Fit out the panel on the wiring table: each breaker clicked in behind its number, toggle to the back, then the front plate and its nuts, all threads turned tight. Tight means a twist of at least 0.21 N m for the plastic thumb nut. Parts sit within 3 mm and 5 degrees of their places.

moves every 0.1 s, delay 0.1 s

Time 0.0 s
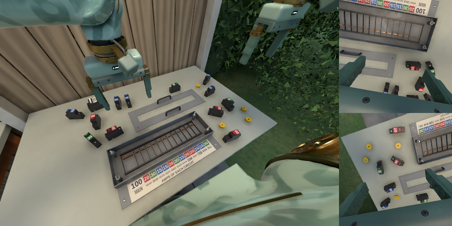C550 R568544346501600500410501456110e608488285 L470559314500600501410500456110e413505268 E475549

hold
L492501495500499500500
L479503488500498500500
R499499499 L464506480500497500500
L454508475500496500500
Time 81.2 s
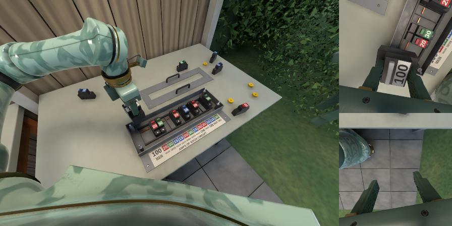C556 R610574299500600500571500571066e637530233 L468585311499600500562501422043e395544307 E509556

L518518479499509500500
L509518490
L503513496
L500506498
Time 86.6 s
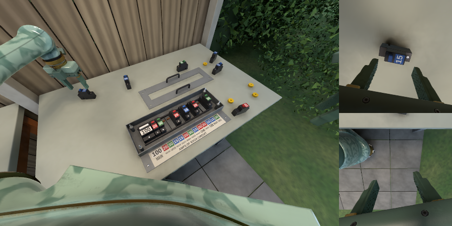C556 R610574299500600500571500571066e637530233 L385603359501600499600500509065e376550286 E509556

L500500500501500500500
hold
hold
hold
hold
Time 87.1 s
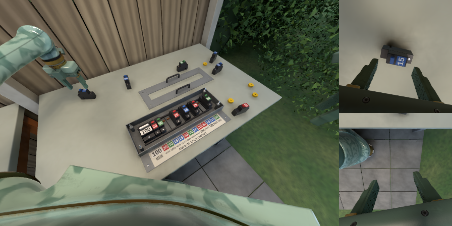C556 R610574299500600500571500571066e637530233 L384604359501600500600499509065e376550287 E509556

L501511503500499501500
L501522505
L501524504
L500520501
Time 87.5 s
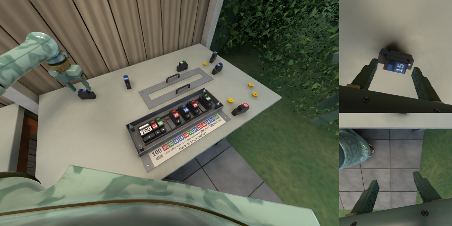C556 R610574299500600500571500571066e637530233 L385610361500600500600500510065e377552288 E509556

L500511499
hold
hold
L500499500500499500465
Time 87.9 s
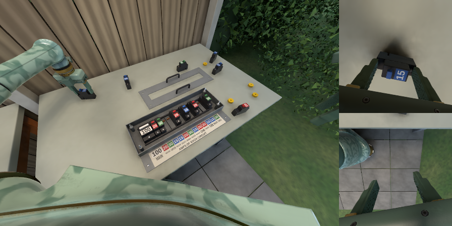C556 R610574299500600500571500571066e637530233 L385614361500600500600500510065e378554288 E509556

hold
L500500500500500500500
hold
hold
hold
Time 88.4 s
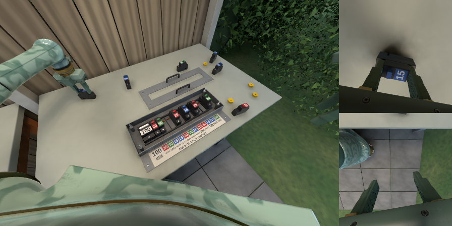C556 R610574299500600500571500571066e637530233 L385614361500600500599500510043e378554288 E509556

L500485500
L500468500
L501454499500501500500
L504447498500502500500
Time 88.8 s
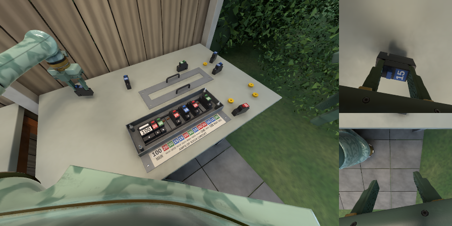C556 R610574299500600500571500571066e637530233 L385605361500600500599500510043e378552288 E509556

L516452493499505500500
L532463487499509500500
L545480482499512500500
L553493479499514499500
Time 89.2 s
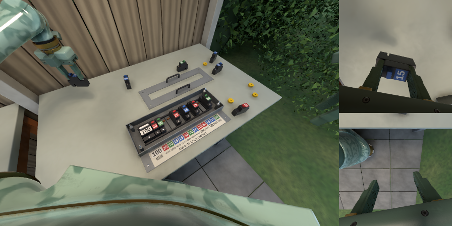C556 R610574299500600500571500571066e637530233 L394586357499600500600501500043e376545288 E509556

L556499477499515499500
L557500476499517499500
L557500477499518499500
L556500477499518500500
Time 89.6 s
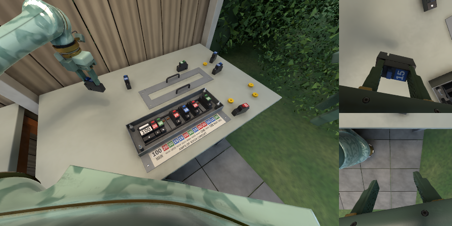C556 R610574299500600500571500571066e637530233 L419586347499600500597501476043e377545289 E509556

L557500477499519500500
L557500477500519499500
L557500477500519499500
L557500477499519500500
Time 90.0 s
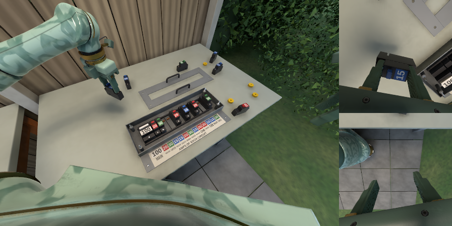C556 R610574299500600500571500571066e637530233 L443586338499600500587501450043e383546296 E509556

L557500477499518500500
L556499477499517499500
L555499477499516499500
L555499477500515499500
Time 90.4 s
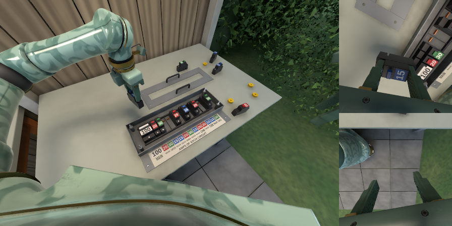C556 R610574299500600500571500571066e637530233 L468586328498600499570501429043e398547308 E509556

L555500478500514499500
L552501479500511500500
L540509483500507500500
L525518489500504499500
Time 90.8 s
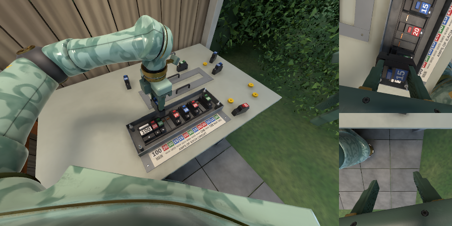C556 R610574299500600500571500571066e637530233 L491587319497600500556502417043e418546317 E509556

L511519495
L502514499500501499500
hold
L500501499
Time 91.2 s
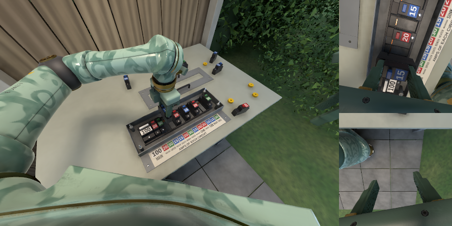C556 R610574299500600500571500571066e637530233 L495594317498600500553501415043e425552318 E509556

hold
hold
L499501499
L499504498
